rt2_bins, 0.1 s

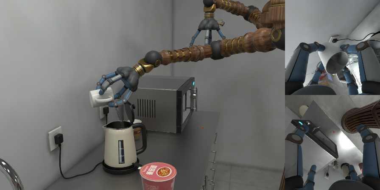R 451 -336 529, 0 0 -100, 0 100 0, 195, tips 0 -110 179, 109 0 179, 0 109 179, -109 0 179. L 823 375 355, 64 54 -54, 16 -79 -59, 75, tips 0 48 178, 46 0 178, 0 -47 178, -49 0 178. Camera 259 1452 644, 33 -92 -23, -94 -33 -2

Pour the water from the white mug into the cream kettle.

0 128 128 128 128 128 128 0 128 128 128 128 128 128 128 128 128 128 128 128 126 127 132 136 120 128 176 128 128 128 128 128 128 128 128 128 128 128 128
